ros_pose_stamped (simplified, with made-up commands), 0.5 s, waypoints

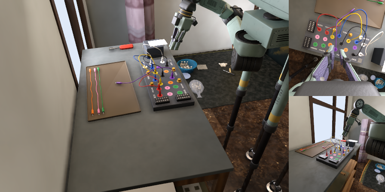R 498 -204 219, 34 5 -94, 27 -96 4, 15. Base. Camera 782 781 728, -10 -77 -63, -98 17 -5
pose: {position: {x: 0.4976, y: -0.2039, z: 0.2186}, orientation: {x: -0.975, y: -0.136, z: -0.177, w: 0.003}}
gripper: {position: 0.0148}
base: {forward: 0.0000, left: 0.0000, turn_left: 0.000}

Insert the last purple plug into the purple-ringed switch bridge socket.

pose: {position: {x: 0.6125, y: -0.2155, z: 0.2481}, orientation: {x: -0.883, y: -0.452, z: -0.118, w: 0.046}}
